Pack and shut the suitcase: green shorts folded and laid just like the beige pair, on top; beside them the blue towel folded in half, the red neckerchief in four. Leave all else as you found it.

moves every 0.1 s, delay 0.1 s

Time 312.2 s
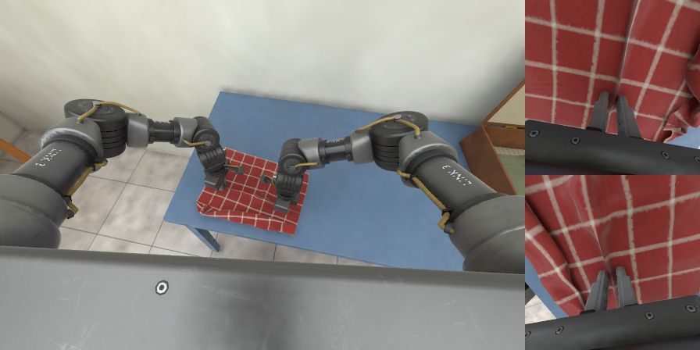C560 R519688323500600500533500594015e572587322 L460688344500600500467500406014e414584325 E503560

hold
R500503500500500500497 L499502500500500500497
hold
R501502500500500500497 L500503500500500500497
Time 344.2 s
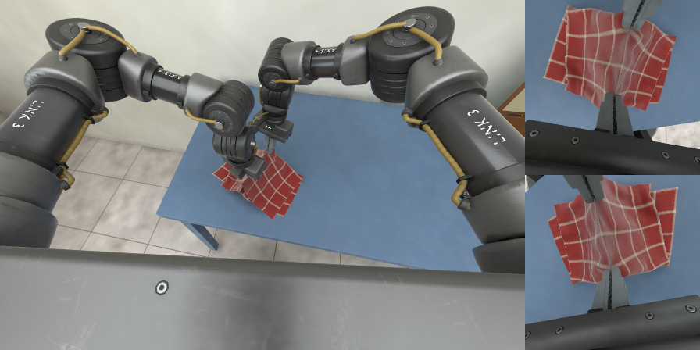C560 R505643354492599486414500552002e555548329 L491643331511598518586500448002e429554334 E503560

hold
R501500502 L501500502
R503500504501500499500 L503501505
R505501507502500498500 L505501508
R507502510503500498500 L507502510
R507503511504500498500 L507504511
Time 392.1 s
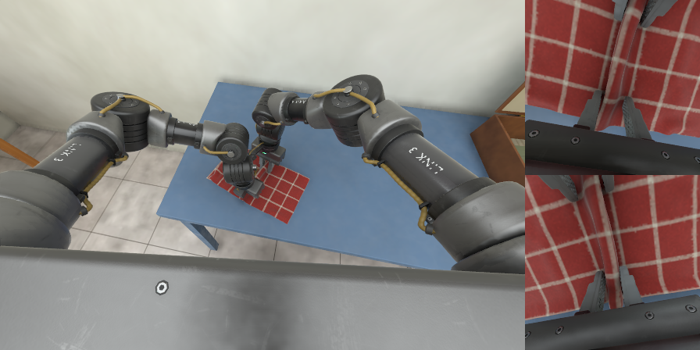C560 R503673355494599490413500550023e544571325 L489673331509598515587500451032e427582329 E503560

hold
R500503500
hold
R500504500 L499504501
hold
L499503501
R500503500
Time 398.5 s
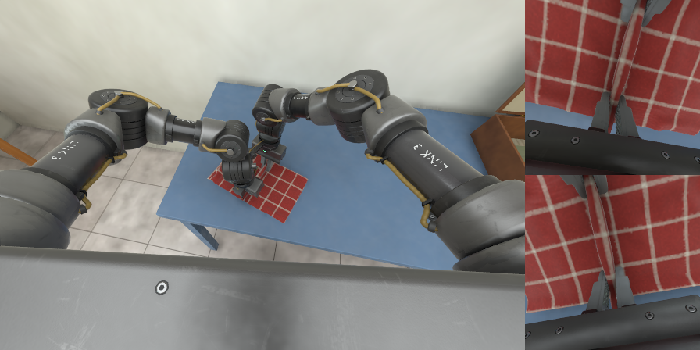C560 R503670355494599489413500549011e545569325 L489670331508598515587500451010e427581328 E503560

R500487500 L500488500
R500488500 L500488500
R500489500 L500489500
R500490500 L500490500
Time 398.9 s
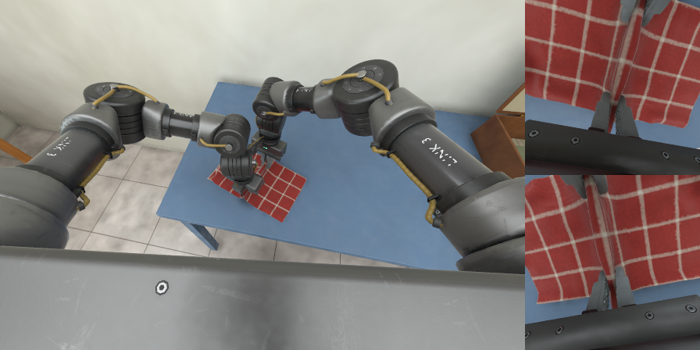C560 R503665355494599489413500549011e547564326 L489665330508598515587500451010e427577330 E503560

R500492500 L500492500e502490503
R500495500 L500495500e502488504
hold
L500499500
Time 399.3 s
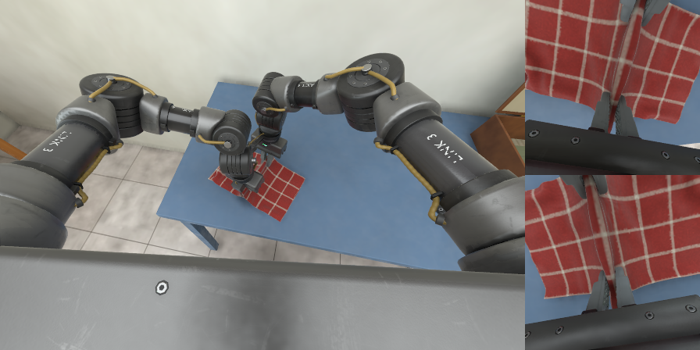C560 R503662355494599489413500549011e548563327 L489662331508598515587500450010e427573331 E503560

hold
hold
R500496499 L500497499
R501492499500501500500 L501493499
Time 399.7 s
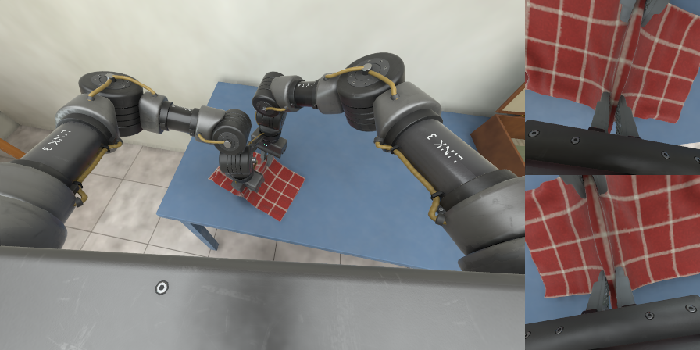C560 R503662355494599489413500549011e548562327 L489662330508599515587500450010e427573331 E503560

R501487500 L501487500e503485504
R500484500 L501483499e505476506
R500480500 L501480499e503475506
R500477499 L500477499e503478504
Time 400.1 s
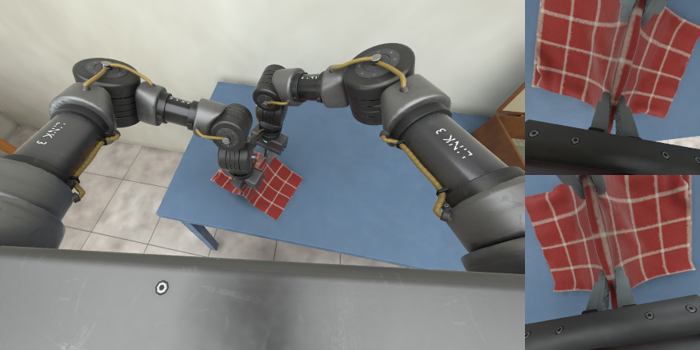C560 R503657355494599489413500550011e550559328 L489656330508598515587500451010e428568332 E503560

R500475500 L500476500e502476504
R500475499500500501500 L500476500e503471504
R501475499500502501500 L500476500499501500500e501471503
R501475499500503501500 L500475500499503500500e497475502
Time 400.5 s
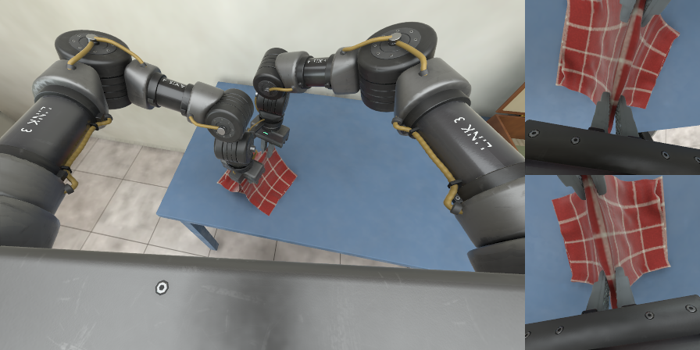C560 R503645355493599490414499551011e554551329 L489645330508599515587500450010e429554334 E503560

R501476499499504500500 L499475500500504500500e496478501
R501475499499505500500 L497475501500505500500e495478500
R502475499499505500500 L497475502500505500500e496473499
R503475498499505500500 L498476502500505500500e495469499
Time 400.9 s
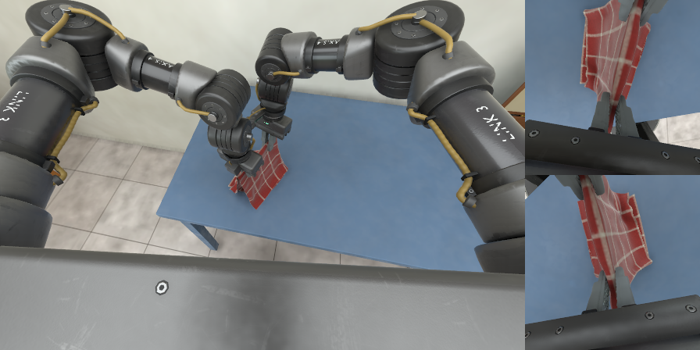C560 R504635354492599489417500556011e557544329 L489635331510598514583500445010e428544334 E503560

R503477498499505500500 L498476501500505500500e495472498
R503477498500506501500 L498477502500506500500e495476497
R504479496500509501500 L498479501500509500500e492483497
R505477496499511501500e515483499 L500478502499511501500e493483497
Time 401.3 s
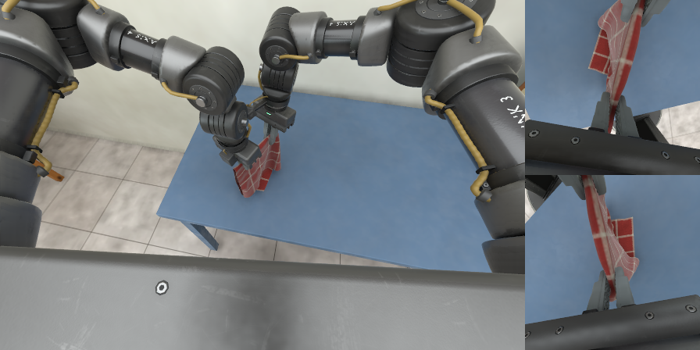C560 R505627353491599489422499562010e560540329 L488627331511598514579500439010e426537334 E503560

R508478495499513500500e515480498 L501478502499512501500e493485497
R509480493499513500500e517483497 L500479502500513501500e493484497
R510480491499513501500 L500480501500513500500e493484496
R510481491499513501500 L501481502499513500500
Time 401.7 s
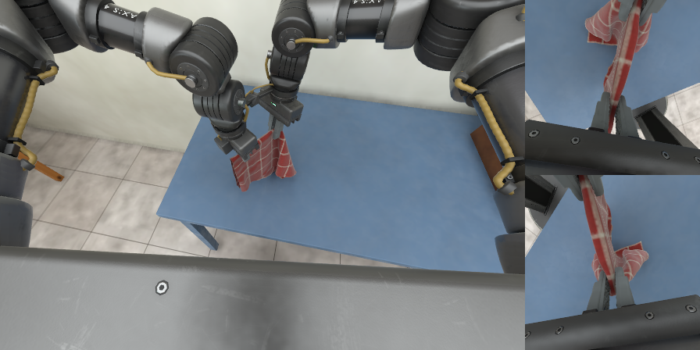C560 R509617351488599491436499577010e569532329 L488617332512599511565500424010e423528332 E503560

R511482491499513500500e519487496 L501482503499513501500
R510483491500513500500e516483495 L501483503500513501500
R508484491500513500500e516485495 L501485502500513500500
R507485491500513500500e515490496 L501485502500513500500
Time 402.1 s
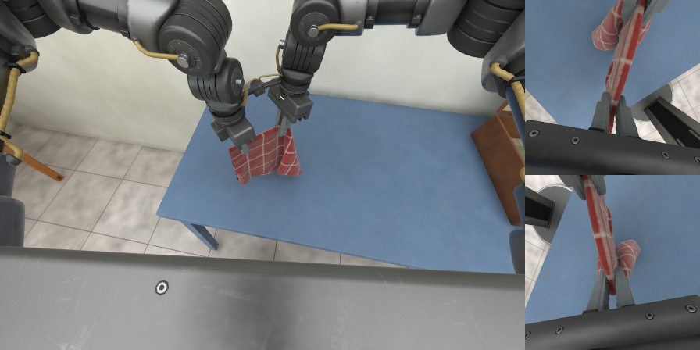C560 R512611347486599493449499586010e575528327 L488611333513599508552500414010e421524331 E503560

R508486492499513500500e514493496 L502486503500513500500
R508487492499513500500e514493496 L502486504500513500500
R507488492500513500500e512489495 L503487503500513500500
R506487491500513500500e510485494 L503488503500514500500
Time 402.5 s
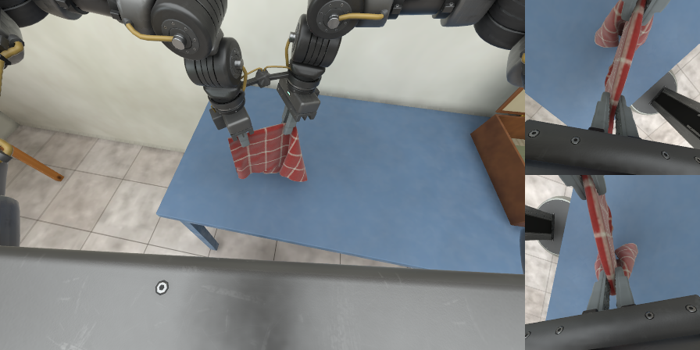C560 R515605344485599495467500594010e581524326 L489605335515599505535500406010e420520329 E503560

R506488490500513500500e510487494 L503489503500514500500
R506489490500513500500e511491495 L503489503500513500500
R506490491500513500500 L503489503500513500500
R506490492499513500500 L504491504500512500500
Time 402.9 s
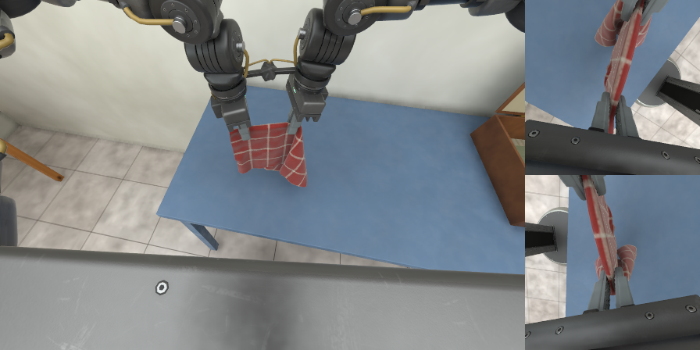C560 R518601340484599498485499599009e585519324 L490601336515599502516500401010e420517328 E503560

R505492492499512500500 L504492504500511500500
R504494492500510500500 L503494503500510500500
R503495494500508500500 L502495502500508500500
R502497496500505500500 L501497501500505500500
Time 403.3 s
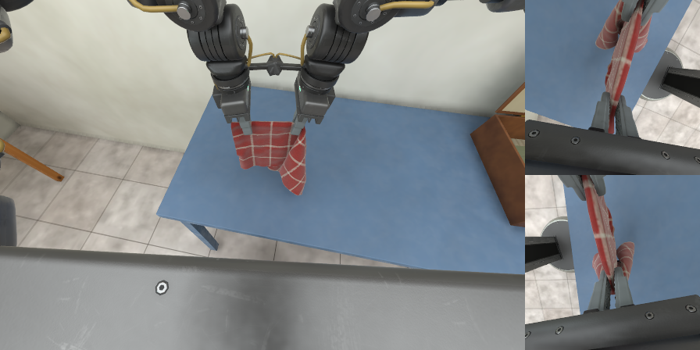C560 R520597337484599501502500600009e589517322 L492598337516599499499500400009e422515328 E503560

R502499498 L500498501500503500500
R501500499
hold
hold
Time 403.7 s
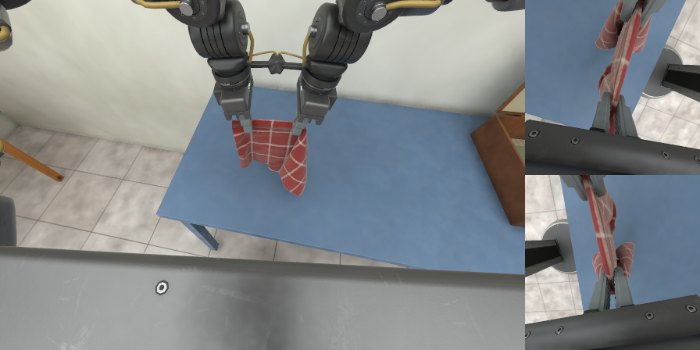C560 R520597336484599501504500600009e590517322 L492597338516599499496500400009e422515328 E503560

hold
hold
hold
hold
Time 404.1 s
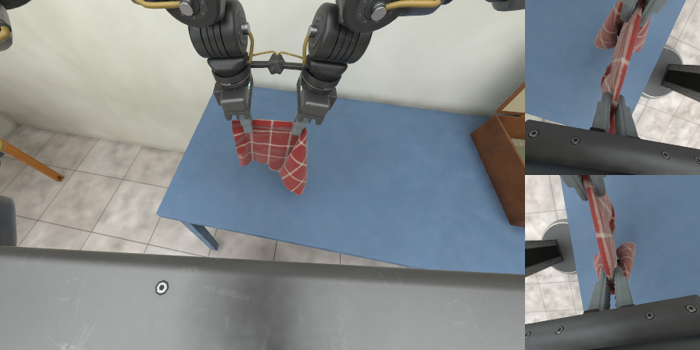C560 R520597336484599501504500600009e590517322 L492597338516599499496500400009e422515328 E503560

hold
hold
hold
hold
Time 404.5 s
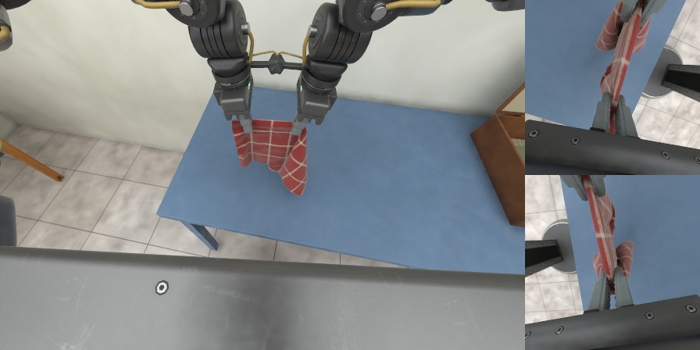C560 R520597336484599501504500600009e590517322 L492597338516599499496500400009e422515328 E503560

hold
hold
hold
hold
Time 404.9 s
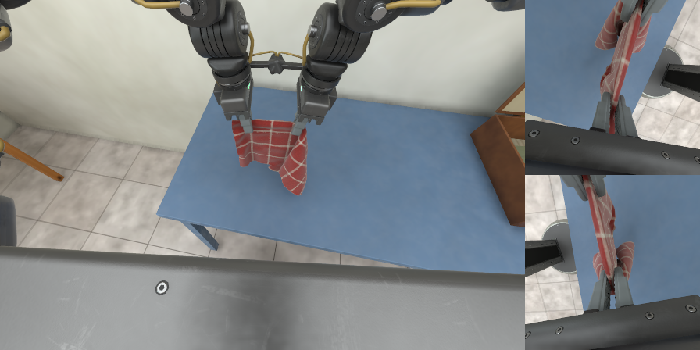C560 R520597336484599501504500600009e590517322 L492597338516599499496500400009e422515328 E503560

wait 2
R505500499500501500500 L503500501
R509500499500502500500 L507501502500501500500
R514500499500502500500 L514501502500502500500
R519501499499503499500 L519501503501503501500
